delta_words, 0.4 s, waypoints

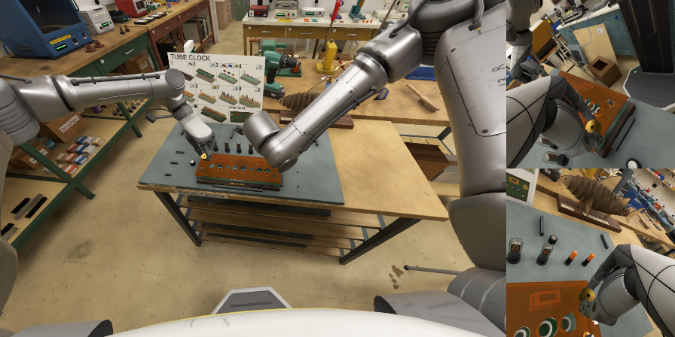R 85 470 424, 0 100 0, 69 0 73, 9, tips 16 34 134, 16 69 135, 7 49 67, -11 46 60. L -177 471 456, 0 100 0, -84 0 55, 9, tips 16 -34 133, 17 -68 135, 7 -48 68, -11 -46 60. Base. Head -4 50. Camera 555, 0 77 64, 100 0 0

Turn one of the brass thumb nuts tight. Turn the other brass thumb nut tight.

R up 1 away 1 ccw 34 open 2t500499499i500502500m500500500r500500500 L away 1 ccw 34 open 2t500502499i500498500m500500500r500501501 B500500500
